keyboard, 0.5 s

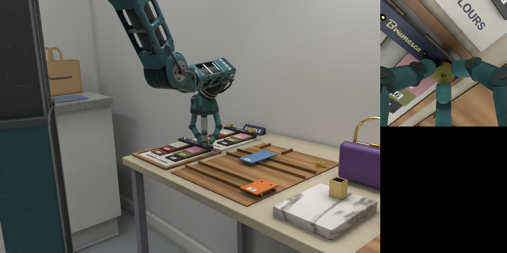R 37 350 1193, 0 100 -1, 81 -1 -58, 20, tips 0 -19 152, 16 9 152, -15 9 152. Base. Camera 1193, -1 24 97, 100 4 0

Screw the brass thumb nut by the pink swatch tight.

> a1 s1 e58 x13 thumb 0 -8 3 index 10 6 5 middle -9 5 5
